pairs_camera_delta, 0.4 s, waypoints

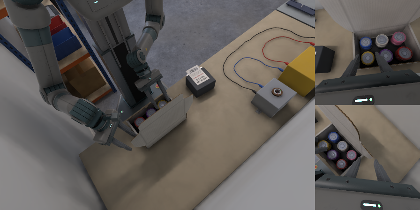R -114 155 799, 51 52 69, -26 85 -45, 52. L 22 -13 972, 47 77 44, -79 59 -20, 61. Base. Camera 908, -14 -48 -87

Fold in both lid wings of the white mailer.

R: position x=+18 y=+4 z=-1 rotation rx=+0.2 ry=-0.3 rz=-0.4 | L: position x=+15 y=-33 z=-54 rotation rx=+3.1 ry=+3.9 rz=+6.3 | base forward=+0 left=+0 turn_left=+0.0
